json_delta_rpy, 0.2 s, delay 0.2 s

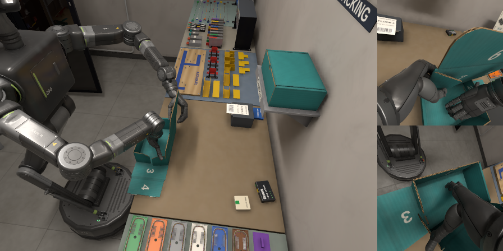R 483 -67 882, 28 -28 -92, -48 79 -39, 96, tips 15 -37 105, 21 130 107, 4 130 108, -13 131 105, -30 124 85. L 548 65 979, -21 -76 -61, -96 3 29, 26, tips 15 -26 123, 20 -67 124, 4 -68 125, -13 -69 122, -27 -71 110. Base. Camera 685 -681 1733, -7 69 -72, 99 12 2

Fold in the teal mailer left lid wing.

{"left": {"position": {"x": -2.2, "y": 22.6, "z": 0.1}, "grip": 0.55, "thumb": {"thumb_x": 0.0, "thumb_y": 6.4, "thumb_z": -0.2}, "index": {"index_x": 0.0, "index_y": -4.9, "index_z": -0.1}, "middle": {"middle_x": 0.0, "middle_y": -4.8, "middle_z": -0.1}, "ring": {"ring_x": 0.0, "ring_y": -4.9, "ring_z": 0.0}, "little": {"little_x": 0.1, "little_y": -4.9, "little_z": -0.5}}}
